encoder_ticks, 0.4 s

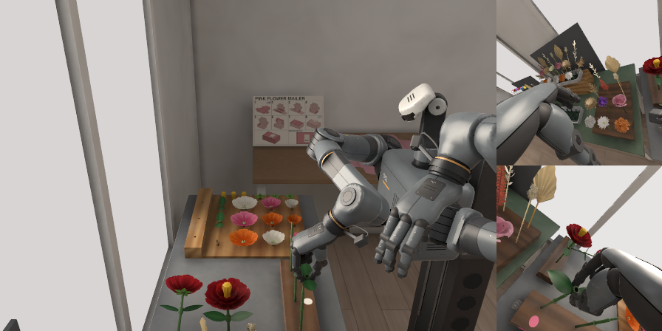R joints 116 0 -74 81 75 -97 109, 430 286 256, 0 -1 -100, 99 -10 0, 0, tips 17 34 123, 24 58 125, 6 45 63, -14 43 56. L joints 106 136 -58 103 -84 107 -155, 299 479 471, 1 0 -100, -82 -58 -1, 96, tips 17 13 122, 29 -106 123, 6 -107 125, -18 -107 121. Torso joints 584. Base. Camera 594 1067 910, -3 -91 -42, -100 4 -1
3368,2053,1202,2967,2904,948,3284,0,17,34,123,24,58,125,6,45,63,-14,43,56,3259,3590,1391,3224,1087,3264,287,96,17,13,122,29,-106,123,6,-107,125,-18,-107,121,584,0,0,2048

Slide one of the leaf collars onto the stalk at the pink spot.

3355,2060,1193,2978,2894,955,3288,0,19,45,120,23,48,121,6,45,63,-13,43,56,3259,3589,1391,3224,1087,3264,287,96,17,13,122,29,-106,123,6,-107,125,-18,-107,121,584,0,0,2048
